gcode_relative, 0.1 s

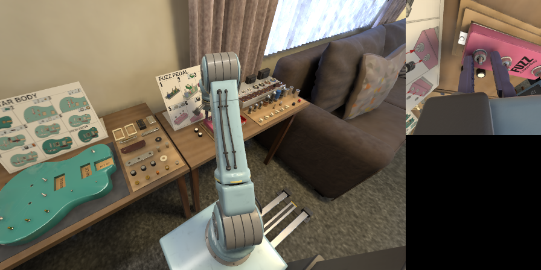R 570 -249 867, -1 1 -100, -86 -52 0, 23. Camera 7 142 1448, 58 -37 -73, -54 -84 0

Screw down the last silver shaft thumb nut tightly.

G91 G1 X-2.0 Y1.7 Z0.5 A0.2 B-0.2 C13.0 S23.4
